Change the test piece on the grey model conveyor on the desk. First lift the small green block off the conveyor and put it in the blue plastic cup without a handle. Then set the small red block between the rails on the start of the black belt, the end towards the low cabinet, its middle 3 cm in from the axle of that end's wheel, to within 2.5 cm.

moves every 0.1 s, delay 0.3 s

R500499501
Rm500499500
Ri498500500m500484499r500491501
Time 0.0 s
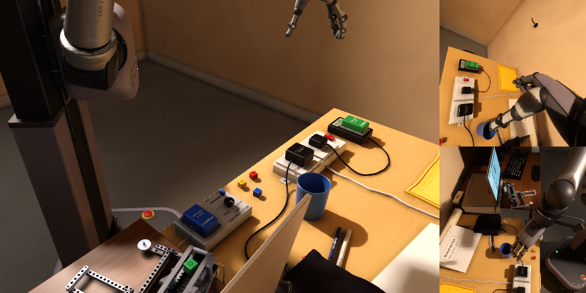C535 R546560440500600500600500503081t513490603i518589604m503590605r489590602e453511411

Ri496500500m500463488r500464495
Ri496500500m501453468r502446473
Ri497500500m502464463r502456456
Rm502483472r502479460
hold
Rm500498494
R499500501t500501500m500500496r500500497
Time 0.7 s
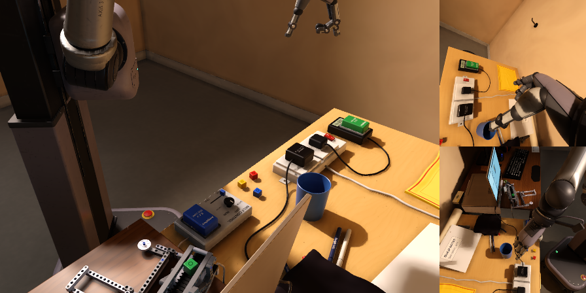C535 R546560440500600500600500503062t513490603i513589604m505539573r491534570e453511411

R496501494t500509501i500492501
R492504484t500513501i500489501e492504483
R486507471t500515501i500487501e491516460
R482510461t500513500i500487500e491532439
R478512454500503499500t500513500i500487500e490551425
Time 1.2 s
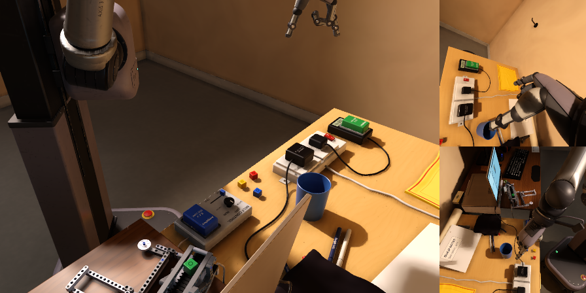C535 R546561438500600500600500503053t513494604i513584605m505537563r491534556e452512409

R476514450501509497500t500513500i500488500e488565424
R476513452503515495500t500502500i500499500e487572434
R477512456504519493500t501511499i501490499m500500499r500500499e487571448
R478511462504520493500t500500499i500496500m500499500r501500500e488565462
R479511467504521493500t500503500m500499500e489559473
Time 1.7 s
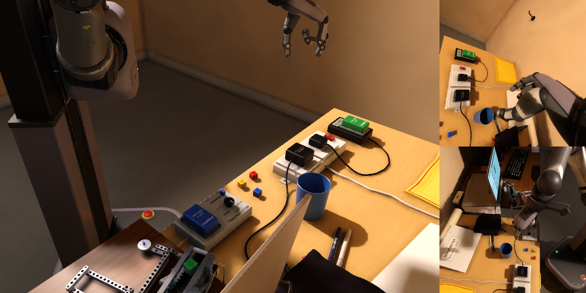C535 R537566420502600501600498497024t513515605i513565605m505537562r491534556e447533379

R481511470504521493500t500508499i500492499m500500499e490554481
R482511472504521493500t502523494i503478493m500500498r500500498e490550486
R482510473504521493500t500504499i500495499m500501500r499500500e491546491
R482509475504521493500t499493502i498508502m500500501
R482510476504521493500
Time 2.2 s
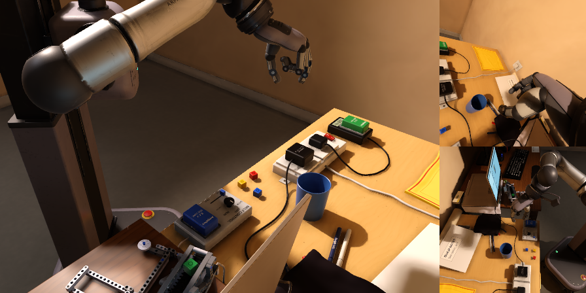C535 R528571403515599506594488467012t513522604i513556605m505536562r492534555e442560366

R483510477504521494500t499492502e490532498
R483510478504521494500e486526499
R483510478503522494500e485520500
R483509478503522493500e485519501
R483509479504521493500e485518502
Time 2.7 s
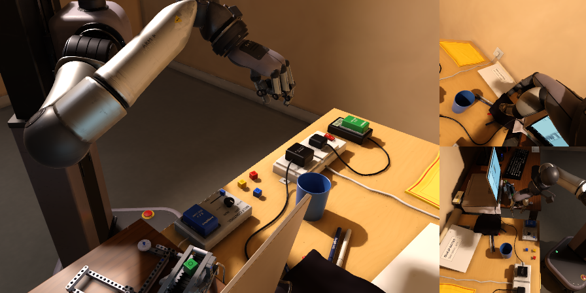C535 R521576392528596506576482438016t512519605i512559606m505536562r491534555e437577364

R484509479504521493500e485518502
R484509480504521493500e485517502
R483510480504521493500e484514503
R483510480504521493500e484513503
R483510480504521493500e484513503
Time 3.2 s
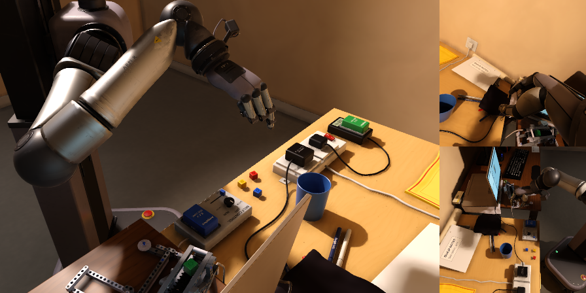C535 R514580382539592501550480416017t512519605i512560606m505536562r491534555e431586365

R483511480504521493500
R482511480504521493500
R482511480504521492500
R481511480504521493500e483509505
R481512480504521493500e480504504
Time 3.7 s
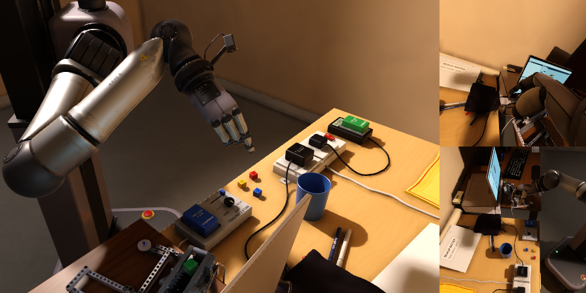C535 R507584372549587493518482403017t512519605i512560606m505536562r491534555e424592367

R480512479504521493500e478500504
R479513478504521493500e475498504
R478514476504521493500e473496505
R476515475504521493500e474496507
R475515474504520493500e472493508
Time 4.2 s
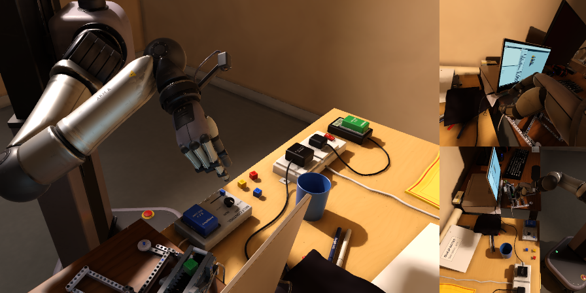C535 R498590362555582482485488402017t512519605i512560606m505536562r491534555e415594369

R474516474503518494500e471491509
R476515476503514495500e471490510
R478513479502510497500e473489510
R483510484501506498500e478491509
R486508488
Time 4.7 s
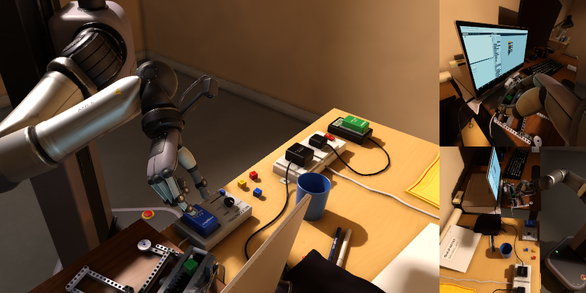C535 R487597350556577470455498410017t512519605i512560606m505536562r491534555e403591373

R490506491
R494503494
R497502497
hold
R500500500
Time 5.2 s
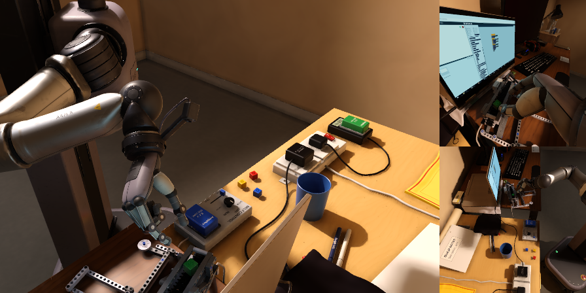C535 R480601343556576467449500414017t512519605i512560606m505536562r491534555e396589376

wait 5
R501499502
hold
hold
hold
R505505499t500502500i500498500
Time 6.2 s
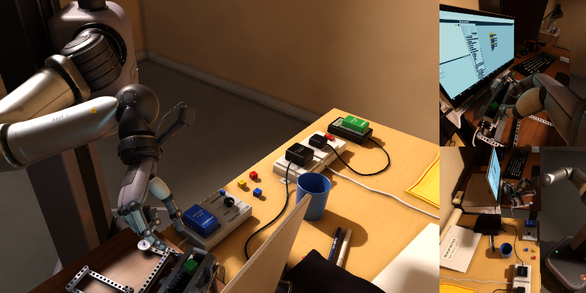C535 R480601342556576467449500414017t512519605i512560606m505536562r491534555e395589377

R509510497
R512515495
R512517494
R510517495500501500500
R509516496
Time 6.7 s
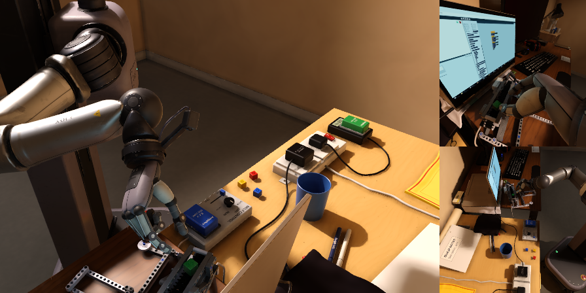C535 R482604341556576467449500414014t512520605i513558606m505536562r491534555e397589375

R508514497
R506512497
R505509498
R503506499
hold
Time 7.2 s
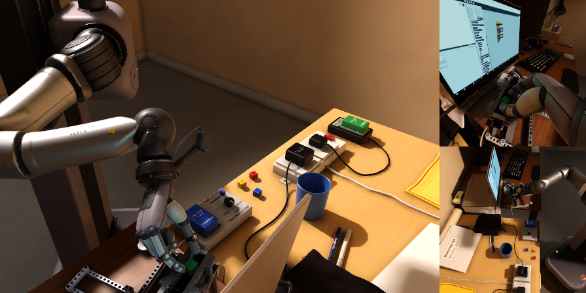C535 R486611339555576467449500414014t513521605i513558606m505536562r491534555e399588374

R501501501
hold
hold
hold
Rt500506500i500493500
hold
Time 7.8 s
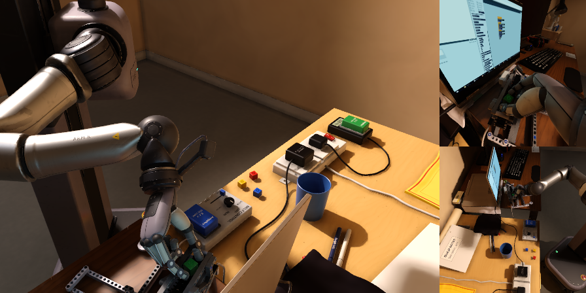C535 R487613339555576467449500414014t513521605i513558606m505536562r491534555e400588374

Rt500506500i501493500
Rt500506500i501493500
Rt500503499i501495499
Rt500508498i501491497m500500499r500500499
Rt501512495i502487494m500500497r500500497
Rt502515495i502487495
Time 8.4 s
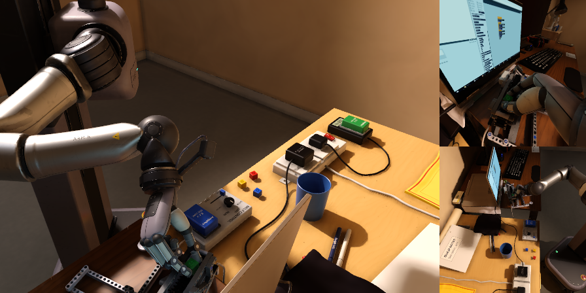C535 R487613339555576467449500414005t513526605i513551607m505536562r491534555e400588374

R501496501t502516495i502486495m500500497
R501489501m500500497r500500498
R502479502t502515495r500500498
R503470504t502514496m500500497r500500498
R510467511499500499500r500500498
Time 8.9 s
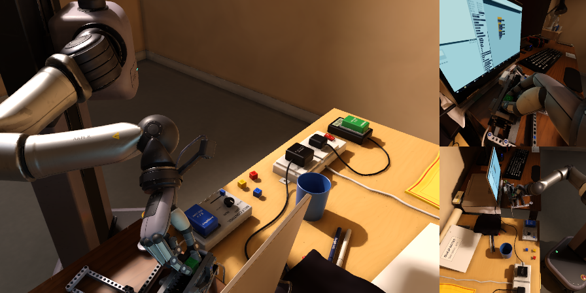C535 R487612339555576467449500414004t512527604i513550606m505537558r491534552e400588373

R521470523498500498500
R532479535497499496500m500500498r500501498
R540489543497497496500
R544498547498494497500
R545502548499490498500m500501498r500501499
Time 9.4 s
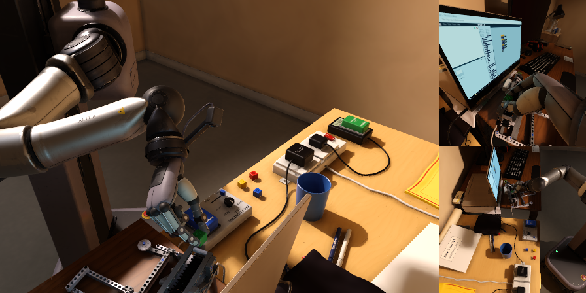C535 R493600345557574466449500414004t512527605i513550606m506537555r491534549e408586369

R545505549500486499500
R544507548500483500500
R544509548500481501500
R544511547500480501500
R544511547501480502500
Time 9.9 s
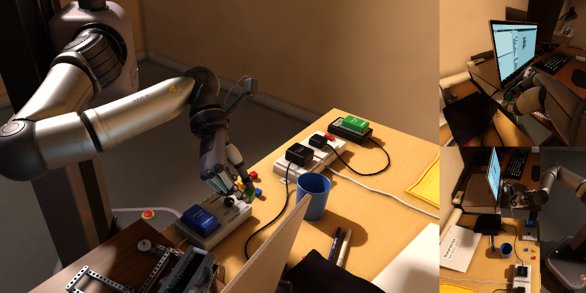C535 R513600366564572474463500407005t512527605i513550606m506538553r491535548e429579364

R544512546501481504500
R542513544501482506500
R539514541501484506500
R534517536501486506500
R528520531501489505500
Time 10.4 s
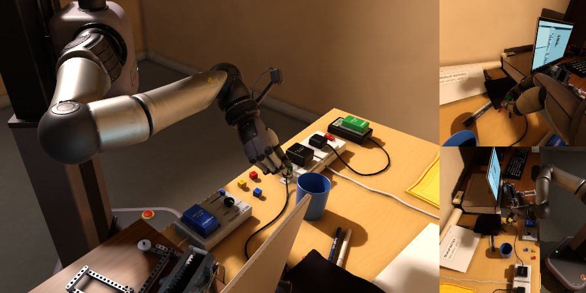C535 R533606387566575493491499400005t512527605i513550606m506538553r491535548e449571366

R523522525500492504500
R518522520500494503500
R513520515500496502500
R509518511
R506514508500499501500
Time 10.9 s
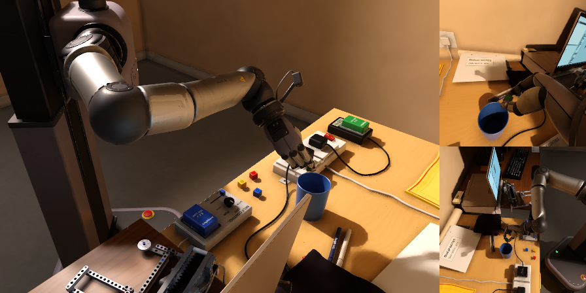C535 R545615401560580504507500400005t512527605i513550606m506538553r491535548e463568372

R504510505
R502505503
R501502502e501505500
R500500501
hold
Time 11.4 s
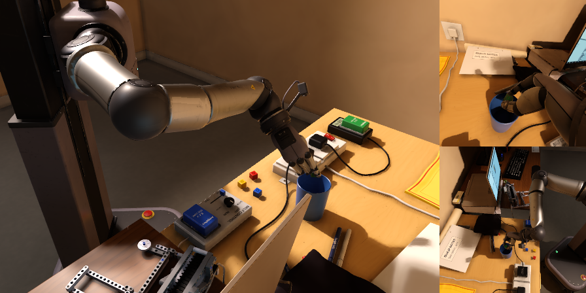C535 R548622404558581505509500400005t512527605i513550606m506538553r491535548e468569375

hold
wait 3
R498499501
hold
hold
hold
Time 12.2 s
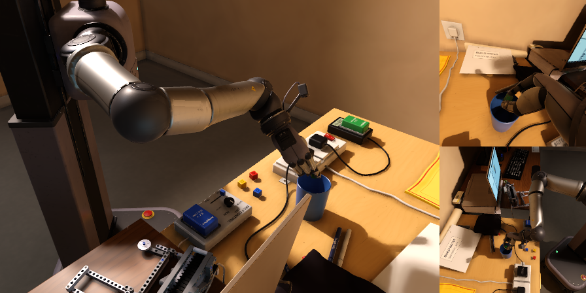C535 R548622404558581505509500400005t512527605i513550606m506538553r491535548e468570374

R500505500
R500510500
R500514500t503514495r500501499
R500513500
R500511500
R500510500
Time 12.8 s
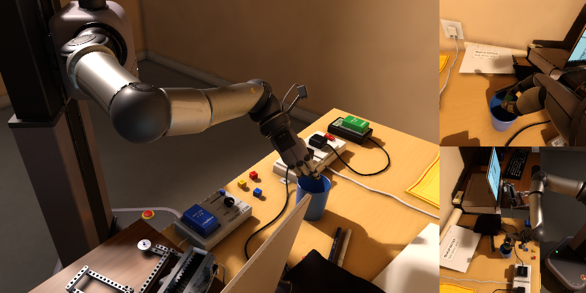C535 R548624404558581505509500400005t512527605i513550606m506538553r491535548e469571375

R500508500
R500506501
hold
hold
hold
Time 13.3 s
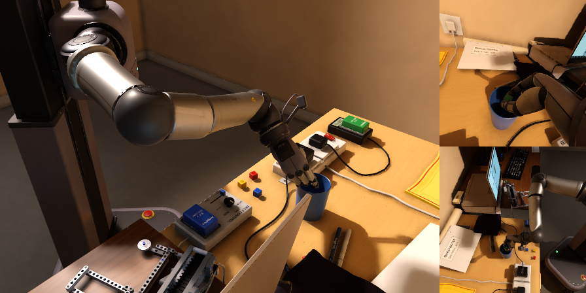C535 R548629403558581505509500400004t514527604i513550606m506538553r491536547e469572375

Rt501510497i502489497
Rt500504499i500496499
Rt500499500i500501500
Rt500498500i500502500
Rt500497500i500503500
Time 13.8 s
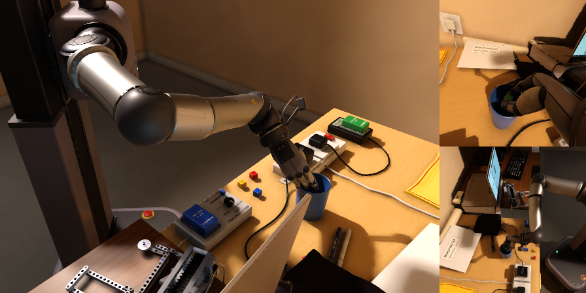C535 R548630403558581505509500400005t514527604i513551606m506538553r491536547e470572375

Rt500496500i499504500
Rt500494500i500506499m500499504r500499504
Rt500496500r500498505
Rm500499506r500498506
Ri500501500m500500505r500499505
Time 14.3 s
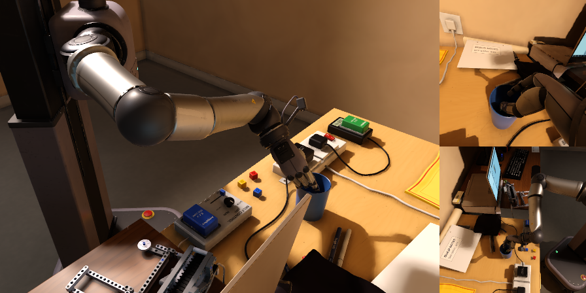C535 R548630404558581505509500400012t513522605i512556606m506537553r491536547e470572375

R500498500m500500505
R500491500r500500502
R499482501
R495472505
R490469511500499500500
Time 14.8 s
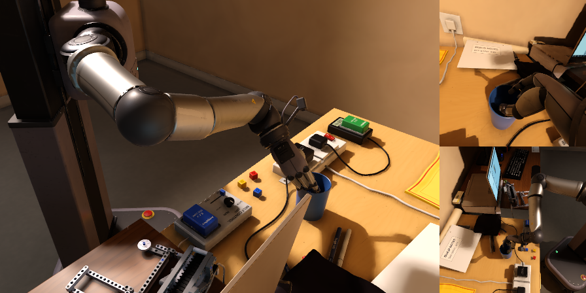C535 R548629403558581505509500400016t513520605i513559605m506536561r491534555e469572375

R480480522499495501500
R471495533499490502500
R464511539499486503500
R463519538499483503500
R465523534499483503500
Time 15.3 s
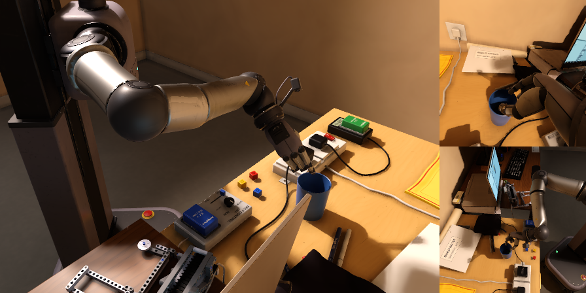C535 R542620410557582508515500401016t513520605i513559605m506537562r491534555e467569374

R468524530499484504500
R472523526499486503500
R475522523499488503500
R479519519500491502500
R482517516500494502500
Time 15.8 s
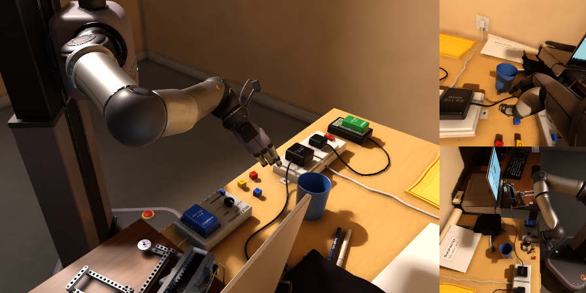C535 R527630425550584520538499407016t513520605i513559605m506537562r491534555e467571373

R486513513500496501500e506508503
R489510510
R492507507
R494504505
hold
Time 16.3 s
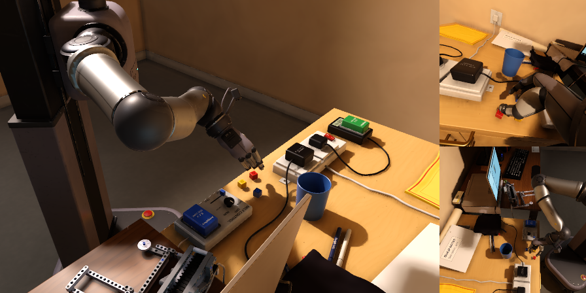C535 R519637432546586524547500412016t513520605i513559605m506537562r491534555e469575375

hold
R500500501
hold
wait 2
R501505502
R502511503500501500500
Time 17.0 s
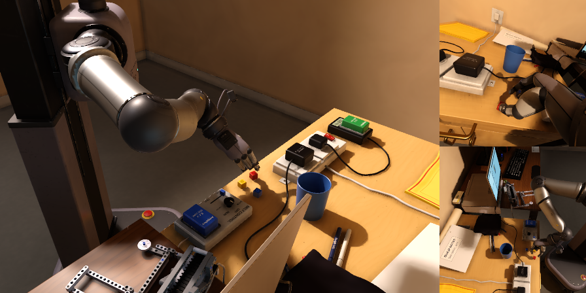C535 R518638433546586524547500412016t513520605i513559605m506537562r491534555e470575376

R503516503
R503516503
R502514502500501500500
R501511502
R500509501
R500507501
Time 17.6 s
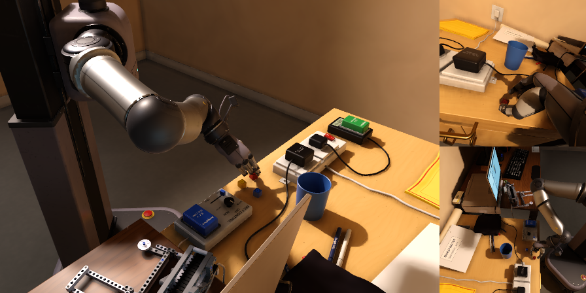C535 R519644434546586524546500411016t513520605i513559605m506537562r491534555e474578378

hold
hold
hold
hold
Rt500505500i500495500
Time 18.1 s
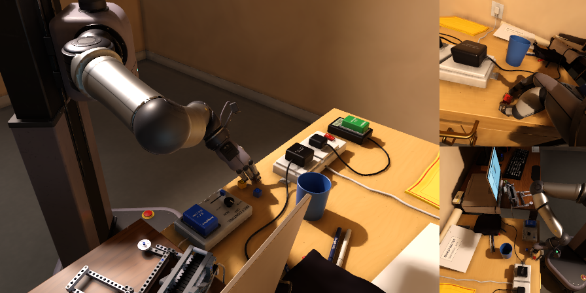C535 R519647434546586524545500411016t513520605i513559605m506537562r491534555e475579379

hold
Rt499505500i500495500
Rt499504500i500495500
Rt499504500i500495500
Rt500504500i501495500
Rt500502499i500497499
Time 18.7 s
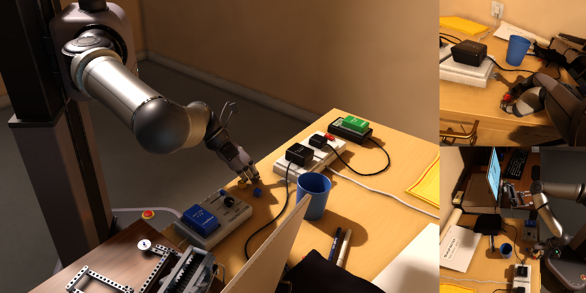C535 R519647434546586524545500411007t513525605i513553605m506537562r491534555e475579379

Rt501507498i501493498
Rt502512496i502489496m500500497r500500498
Rt501513496i502488496
R500496501t501513496i502487495r500500498
R500489501m500500497r500500498
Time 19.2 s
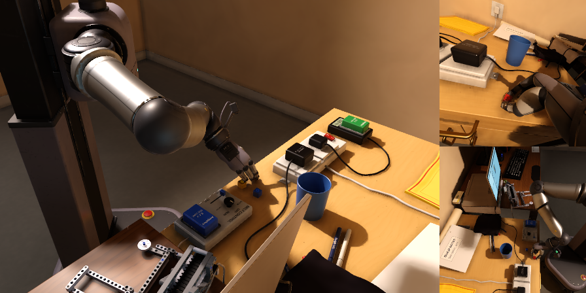C535 R519647434546586524545500411005t513527604i513551605m506537561r491534555e475579379

R501479499500501500500r500500498
R501470496500504500500i502488496m500500497r500500498
R503464488500508500500
R506463476500514499500m500500497r500500498
R508465466500518498500
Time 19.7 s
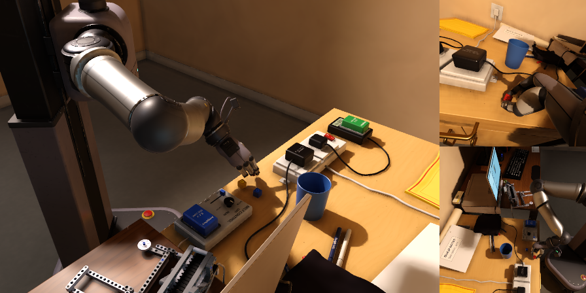C535 R519641433546586523544500410004t512527604i513550605m506537557r491534551e473576378

R507470460501520496500
R504474460501520493500m500501498r500501498
R500478461501521492500
R497480462500521491500
R495482462500521491500
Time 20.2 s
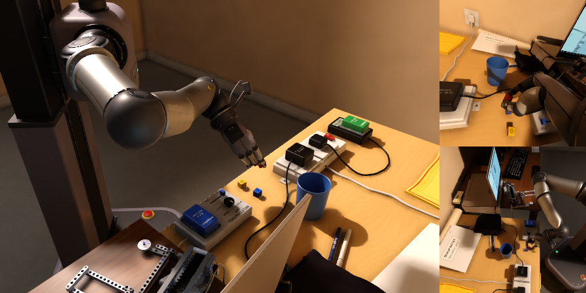C535 R522627418554583511520500402004t512527604i513550605m506537554r491534549e464572372

R493483462499521491500t502513496r500501499
R492483461499521491500
R489482459499521493500
R487481455499522496500
R484480451499521498500
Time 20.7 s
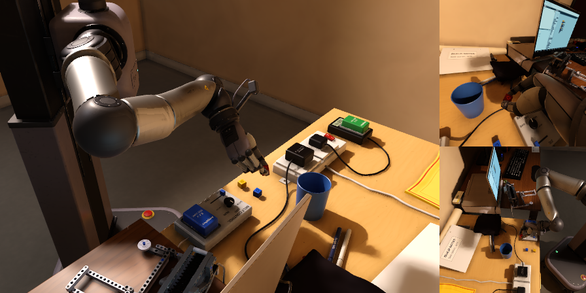C535 R521618400566575492488500401005t513527604i513550605m506538552r491536547e454573368

R480479447499519499500e462506493
R476479445499514500500
R472479444500508501500e442507497
R468480446501503503500e437502502
R466480448502501506500
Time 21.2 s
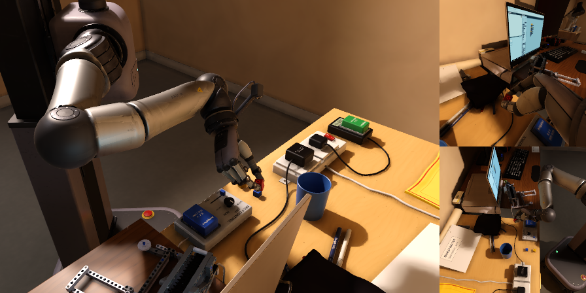C535 R513610377563572472460500409005t513527604i513551605m506538552r491536547e438576364

R466481452503500508500
R467485456504500510500
R469491461504500510500
R472497465503500508500
R476502470503500506500
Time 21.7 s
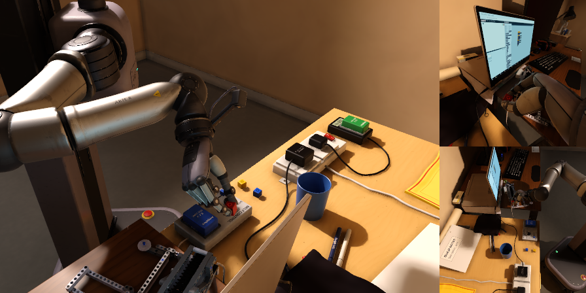C535 R498602354556579474457500410005t513527604i513551605m506538552r491536547e413577367

R480505475502501505500
R484507481501501504500
R487508486
R491508491500500501500
R494506494
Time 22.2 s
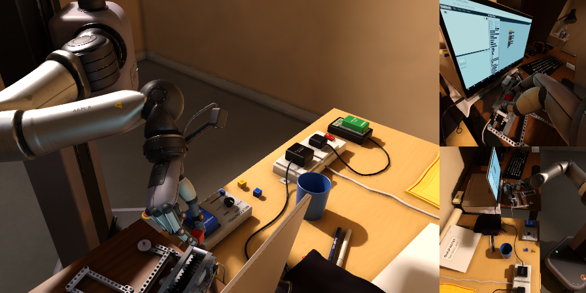C535 R488603341547585477457500410005t513527604i513551605m506538552r491536547e403579371

hold
R499502499
hold
R500500501
hold
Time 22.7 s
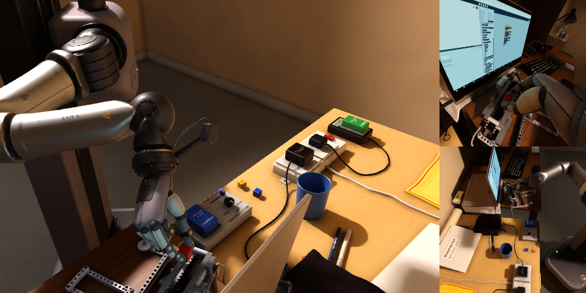C535 R485606338546586477457500410005t513527604i513551605m506538552r491536547e400579372

hold
hold
hold
R502499501
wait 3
R501505501500501500500
R503510501
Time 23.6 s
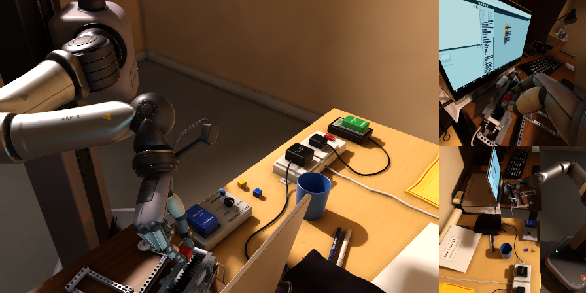C535 R485606338546586477457500410005t513527604i513551605m506538552r491536547e400579372

R504514500501502500500
R504514500
R503512500
R501510501
R501507501
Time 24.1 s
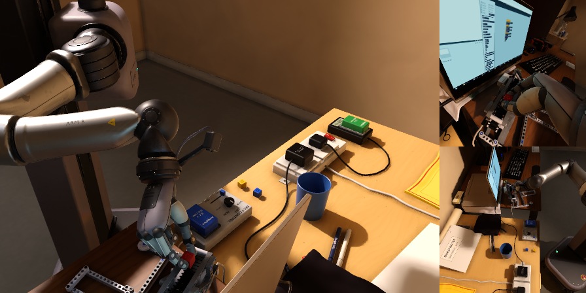C535 R486610338546586477455500411005t513527604i513551605m506538552r491536547e401579371

R501506501
hold
hold
hold
Rt501510497i502491497
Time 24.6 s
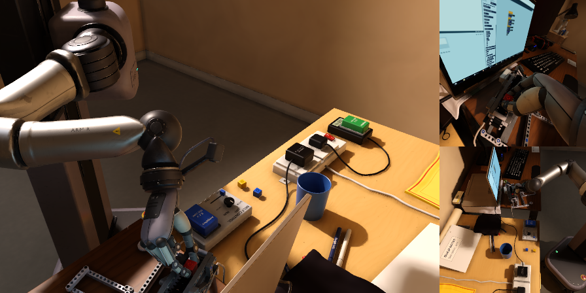C535 R487614338546586477455501411005t513527604i513550605m506538552r491536547e402579371

Rt500503499i500497499
Rt500499500i500501500
Rt500498500i499502500
Rt500497500i500503500
Rt500496500i500504500
Rt500495500i500506500m500499504r500499504
Rm500499505r500498505
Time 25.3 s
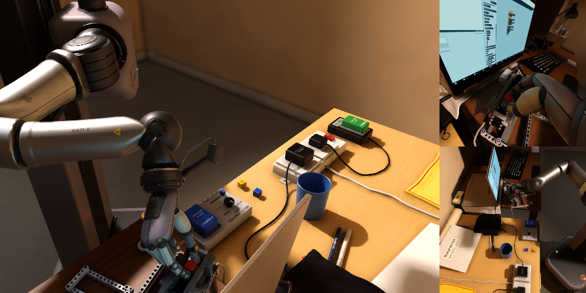C535 R486614338546586477455501411008t513525604i513553605m506538552r491536547e402579371

Rr500498506
Rm499500505r500499504
R500498501m499500505r500500503
R500493501m500500502r500500502
R499486502m500500502
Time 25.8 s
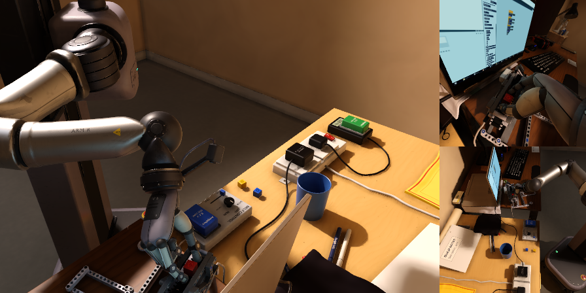C535 R486614338546586477455501411015t513520604i513559605m506537558r491534553e402579371

R496477503499500499500m500500502
R492470505498500498500m500500502
R488468507496500494500
R485469509495500491500
R484472510494500490500
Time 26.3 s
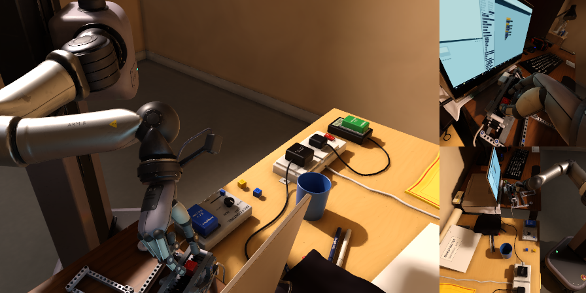C535 R485607339547585476455500411016t513520604i513559605m505536562r491534555e400579372

R485476509495500491500
R488480507496500493500
R491485505497500495500
R495491504
hold
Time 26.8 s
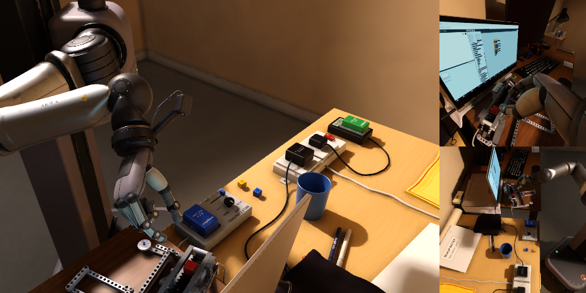C535 R479595342558576471455500411016t513520604i513559605m505536562r491534555e392582378

hold
R501499501
hold
hold
hold
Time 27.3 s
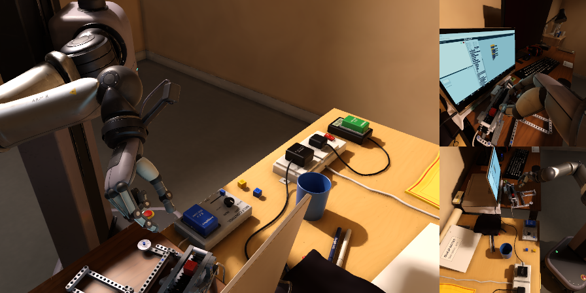C535 R477593342559574469455500411016t513520604i513559605m505536562r491534555e390583379

hold
hold
hold
hold
hold
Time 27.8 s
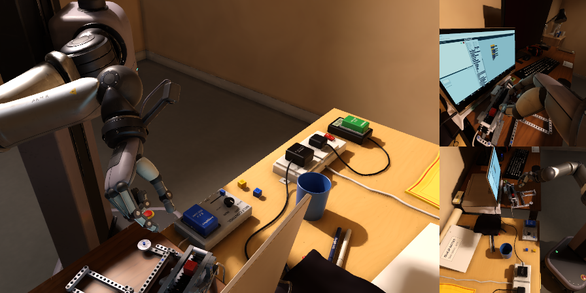C535 R477593342559574469455500411016t513520604i513559605m505536562r491534555e390583379

done
